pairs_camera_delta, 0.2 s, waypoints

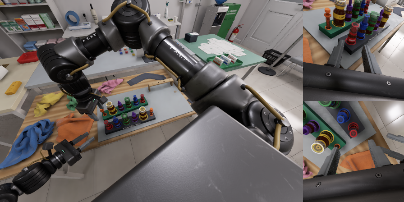R -267 60 512, 0 63 78, -7 78 -63, 60. L -324 186 522, 50 -43 75, 85 40 -33, 37. Base. Head -36 51. Camera 638, 0 -63 -78

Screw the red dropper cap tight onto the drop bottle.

done
